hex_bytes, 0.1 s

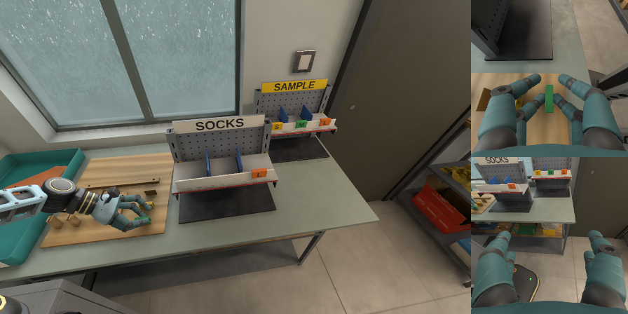R 419 343 -30, -24 48 85, 97 5 25, 112, tips 19 -66 131, 19 66 131, -19 66 131, -19 -66 131. L -289 552 303, 74 67 10, 13 0 -99, 25, tips 18 20 131, 19 -20 131, -19 -12 133, -19 11 133. Base. Head 11 44. Camera 611, 0 69 72, 100 0 0

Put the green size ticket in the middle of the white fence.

8037FE8048008008000008008008008008008008008008008008008008D97FC77D800800800C6F800800800800800800800800800800800800800800800800800
